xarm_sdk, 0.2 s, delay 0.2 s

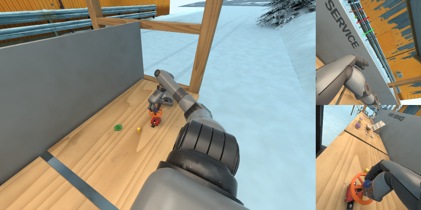R 394 -613 138, -1 0 -100, 39 92 0, 19, tips 17 30 123, 25 65 124, 6 66 124, -13 40 64. L 534 319 628, 31 -95 9, -92 -27 30, 96, tips 17 13 122, 29 -106 123, 6 -107 125, -18 -107 121. Base. Head -62 41. Camera 91 -76 706, 36 -67 -65, -88 -47 0
right.set_servo_cartesian([394.3, -613.1, 138.4, -179.8, -0.3, 156.9])
right.set_gripper_position(167)
right.move_thumb(16.9, 29.8, 122.8)
right.move_index(25.1, 64.7, 123.9)
right.move_middle(5.6, 65.6, 123.6)
right.move_ring(-13.2, 40.1, 63.9)
left.set_servo_cartesian([533.8, 318.6, 628.1, 72.4, -71.8, 34.8])
left.set_gripper_position(850)
left.move_thumb(16.9, 12.7, 121.9)
left.move_index(29.1, -106.0, 123.5)
left.move_middle(5.6, -106.9, 124.6)
left.move_ring(-18.0, -107.0, 121.0)
base.move(0.0, 0.0, 0.0)
head.move(-61.7, 40.5)

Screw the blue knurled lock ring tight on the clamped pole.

right.set_servo_cartesian([395.7, -611.3, 138.3, -179.9, -0.3, 107.8])
right.set_gripper_position(35)
right.move_thumb(20.8, 63.0, 108.0)
right.move_index(24.1, 49.7, 118.9)
right.move_middle(5.6, 49.6, 116.5)
right.move_ring(-13.2, 40.2, 59.1)
left.set_servo_cartesian([532.9, 319.8, 628.3, 72.2, -71.8, 35.0])
left.move_thumb(16.8, 12.6, 122.0)
